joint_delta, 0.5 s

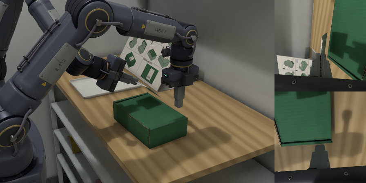R joints -12 43 -13 66 -12 72 -88, 585 -206 929, 0 0 -100, 100 9 0, 0. L joints -52 42 -4 110 80 -54 -142, 501 -54 965, 88 8 -47, -47 -4 -88, 0. Torso joints 448. Base. Camera 17 -1002 1411, 42 80 -42, 89 -46 0

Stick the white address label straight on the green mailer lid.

R500500500500500500500501 L475572521389558475449499 B500500500
